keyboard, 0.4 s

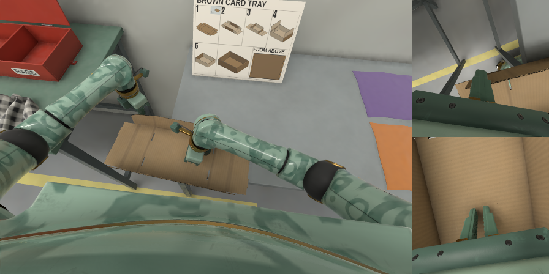R -62 603 235, -34 94 4, 19 2 98, 13. L -250 568 397, 0 100 1, 74 0 -68, 0. Base. Head 7 63. Camera 1400, 0 89 46, 100 0 0

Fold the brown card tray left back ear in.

L> a4 s35 q12
